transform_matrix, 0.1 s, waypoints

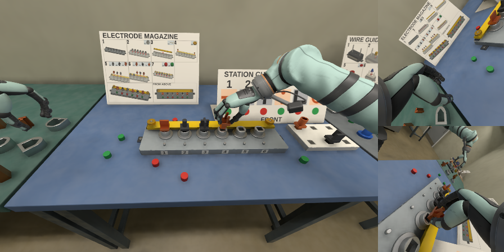R 612 -139 87, 15 14 -98, -2 99 14, 23, tips 13 22 104, 17 57 105, 3 57 105. L 563 342 137, 0 0 -100, -98 21 0, 35, tips 13 -15 105, 17 -63 106, 4 -63 105. Base. Head -3 18. Camera 294 -4 341, 76 -5 -65, -5 -100 2
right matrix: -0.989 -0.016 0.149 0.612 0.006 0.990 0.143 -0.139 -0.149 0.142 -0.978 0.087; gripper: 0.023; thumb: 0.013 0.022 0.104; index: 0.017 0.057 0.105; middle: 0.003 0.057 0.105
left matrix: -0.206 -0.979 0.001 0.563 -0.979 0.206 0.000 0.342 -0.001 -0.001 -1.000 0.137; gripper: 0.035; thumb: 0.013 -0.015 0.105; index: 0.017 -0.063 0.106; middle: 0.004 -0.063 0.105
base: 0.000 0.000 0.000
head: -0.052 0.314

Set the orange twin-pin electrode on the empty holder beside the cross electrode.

right matrix: -0.989 -0.016 0.149 0.612 0.006 0.990 0.143 -0.139 -0.150 0.142 -0.978 0.086; gripper: 0.009; thumb: 0.014 0.039 0.099; index: 0.017 0.046 0.102; middle: 0.004 0.051 0.104
left matrix: -0.206 -0.979 0.002 0.563 -0.979 0.206 0.000 0.341 0.000 -0.002 -1.000 0.137; gripper: 0.036; thumb: 0.013 -0.014 0.104
head: -0.053 0.318
